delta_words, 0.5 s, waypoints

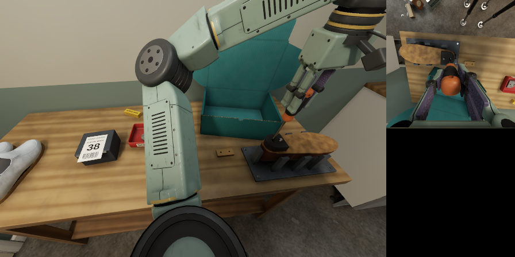R 260 200 286, 2 100 2, -98 2 -18, 31. Base. Head -4 46. Camera 499, 0 72 69, 100 0 0

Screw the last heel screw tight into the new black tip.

R up 11 away 1 ccw 6 close 9 B500500500 E499499
